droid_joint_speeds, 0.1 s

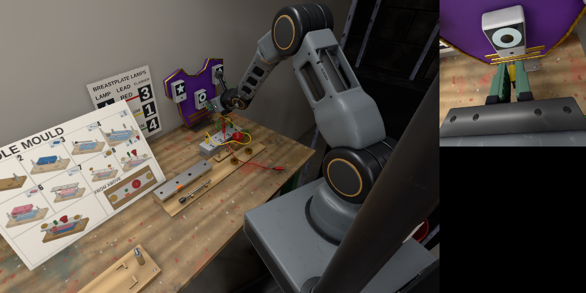R joints 0 43 103 143 28 24, 673 55 132, 81 29 -51, 33 -94 0, 11. Torso joints 575. Base. Camera -120 401 618, 70 -34 -63, -45 -89 -2

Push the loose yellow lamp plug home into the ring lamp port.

[-0.02, 0.04, -0.08, -0.02, -0.04, 0.04, 0.99, 0.000, 0.000, 0.000, 0.00]
